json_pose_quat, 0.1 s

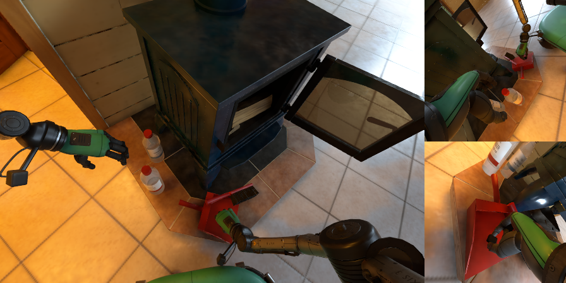R 372 -142 108, 3 -7 -100, 88 48 -1, 8, tips 16 29 125, 16 60 125, 7 45 64, -10 43 57, -22 42 52. L 543 208 457, 0 0 -100, -9 100 0, 70, tips 15 -4 124, 21 -89 125, 4 -89 125, -12 -90 122, -26 -88 109. Camera 296 -15 978, 48 -14 -87, -15 -99 8
{"right": {"position": [0.372, -0.142, 0.108], "rotation": [0.029, 0.509, 0.860, -0.022], "gripper": 0.008, "thumb": [0.016, 0.029, 0.125], "index": [0.016, 0.060, 0.125], "middle": [0.007, 0.045, 0.064], "ring": [-0.010, 0.043, 0.057], "little": [-0.022, 0.042, 0.052]}, "left": {"position": [0.543, 0.208, 0.457], "rotation": [0.002, 0.043, -0.999, 0.002], "gripper": 0.070, "thumb": [0.015, -0.004, 0.124], "index": [0.021, -0.089, 0.125], "middle": [0.004, -0.089, 0.125], "ring": [-0.012, -0.090, 0.122], "little": [-0.026, -0.088, 0.109]}}

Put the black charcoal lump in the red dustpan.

{"right": {"position": [0.372, -0.142, 0.105], "gripper": 0.000, "thumb": [0.017, 0.037, 0.123], "index": [0.017, 0.053, 0.123], "middle": [0.007, 0.045, 0.065], "ring": [-0.011, 0.043, 0.057], "little": [-0.021, 0.042, 0.052]}, "left": {"ring": [-0.012, -0.089, 0.121], "little": [-0.027, -0.092, 0.108]}}
